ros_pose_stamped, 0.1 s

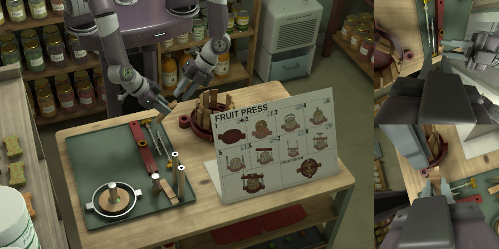R 435 5 1038, 5 62 -79, 99 -13 -3, 23. L 426 64 1074, 3 -60 -80, -20 -79 59, 24. Base. Camera 1648 -334 2173, -68 23 -69, 32 95 1
right_pose: {position: {x: 0.4355, y: 0.0047, z: 1.0378}, orientation: {x: -0.713, y: -0.621, z: -0.234, w: 0.228}}
right_gripper: {position: 0.0234}
left_pose: {position: {x: 0.4263, y: 0.0638, z: 1.0741}, orientation: {x: 0.944, y: -0.089, z: 0.046, w: 0.315}}
left_gripper: {position: 0.0240}
base: {forward: 0.0000, left: 0.0000, turn_left: 0.000}

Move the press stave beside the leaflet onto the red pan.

right_pose: {position: {x: 0.4302, y: -0.0016, z: 1.0329}, orientation: {x: -0.668, y: -0.664, z: -0.255, w: 0.219}}
right_gripper: {position: 0.0000}
left_pose: {position: {x: 0.4292, y: 0.0590, z: 1.0761}, orientation: {x: 0.942, y: -0.060, z: 0.040, w: 0.329}}
